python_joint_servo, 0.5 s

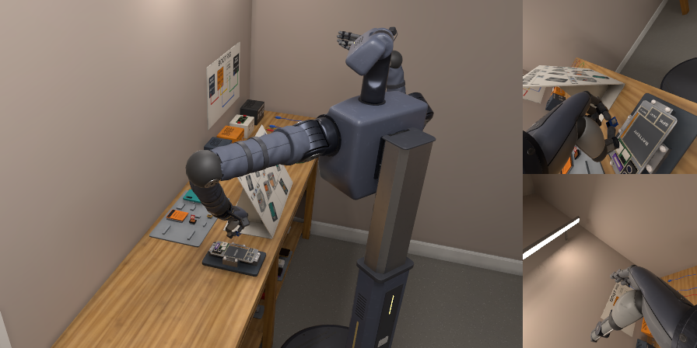R joints 34 34 18 130 48 -68 97, 527 -295 632, 63 77 11, 77 -64 5, 96, tips 15 -12 123, 21 106 124, 4 106 125, -13 107 122, -28 104 102. L joints 44 96 -100 123 -50 12 79, 271 330 91, 15 0 -99, -35 94 -5, 6, tips 18 -32 107, 18 -60 108, 6 -45 65, -10 -42 57, -22 -42 52. Torso joints 827. Base. Camera -921 1058 1135, 71 -49 -50, -55 -83 4
right.servo_j([0.602, 0.586, 0.318, 2.262, 0.834, -1.194, 1.699])
right.gripper.move(0.096)
right.move_thumb(0.015, -0.012, 0.123)
right.move_index(0.021, 0.106, 0.124)
right.move_middle(0.004, 0.106, 0.125)
right.move_ring(-0.013, 0.107, 0.122)
right.move_little(-0.028, 0.104, 0.102)
left.servo_j([0.760, 1.674, -1.740, 2.142, -0.865, 0.207, 1.379])
left.gripper.move(0.006)
left.move_thumb(0.018, -0.032, 0.107)
left.move_index(0.018, -0.060, 0.108)
left.move_middle(0.006, -0.045, 0.065)
left.move_ring(-0.010, -0.042, 0.057)
left.move_little(-0.022, -0.042, 0.052)
torso.move(0.827)
base.move(0.000, 0.000, 0.000)

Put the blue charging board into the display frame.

right.servo_j([0.602, 0.586, 0.316, 2.260, 0.833, -1.193, 1.698])
left.servo_j([0.848, 1.679, -2.114, 2.239, -1.046, -0.177, 1.673])
left.gripper.move(0.000)
left.move_thumb(0.018, -0.035, 0.105)
left.move_index(0.019, -0.055, 0.106)
left.move_middle(0.006, -0.044, 0.065)
left.move_ring(-0.010, -0.043, 0.057)
